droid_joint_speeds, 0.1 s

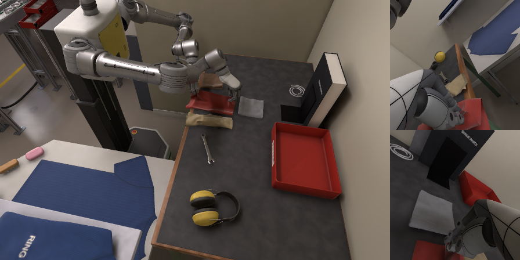R joints 87 25 -97 90 52 -85 117, 714 -4 990, 3 -7 -100, 90 -43 6, 0, tips 18 45 135, 27 51 135, 7 54 137, -11 49 130. L joints 47 48 -64 132 50 -50 7, 498 8 986, 17 -16 -97, -14 97 -18, 0, tips 17 -40 135, 18 -55 135, 7 -52 136, -11 -51 131. Torso joints 801. Base. Camera 689 -902 1820, -12 61 -78, 98 19 -1

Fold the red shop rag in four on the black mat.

[-0.01, -0.29, -0.08, -0.33, 0.07, -0.10, -0.13, 1.00, 0.000, 0.000, 0.000, 0.000, 0.000, 0.000, 0.000, 0.000, 0.000, 0.000, 0.000, 0.000, -0.27, 0.17, 0.05, -0.07, 0.08, 0.48, -0.31, 1.00, 0.000, 0.000, 0.000, 0.000, 0.000, 0.000, 0.000, 0.000, 0.000, 0.000, 0.000, 0.000, 0.000, 0.000, 0.000, 0.00]
